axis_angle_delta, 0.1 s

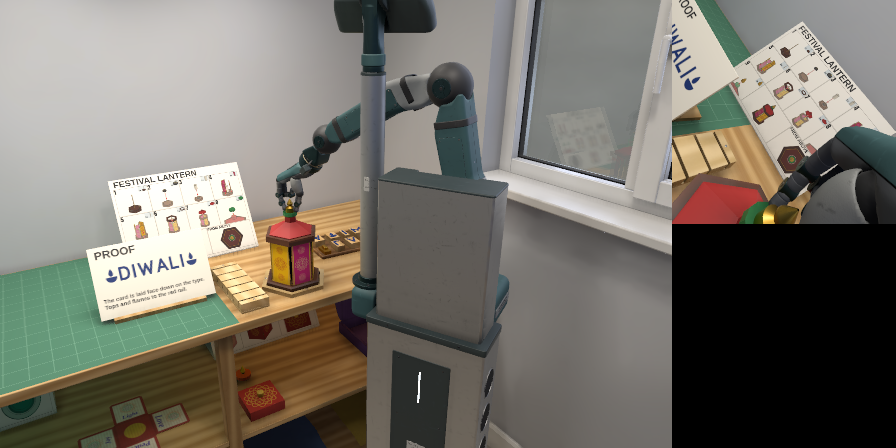R 65 498 235, 0 4 -100, 4 100 4, 8, tips 10 30 124, 19 63 125, 7 44 70. Base. Camera -1044 -347 729, 79 49 -37, 53 -85 -1

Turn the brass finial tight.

position: 0.1 0.0 0.0; rotation: 0.07 0.96 0.29 0.1; gripper: 0.0; thumb: 0.8 0.5 -0.2; index: -0.3 -0.4 -0.2; middle: 0.0 0.0 0.0
base: 0.0 0.0 0.0
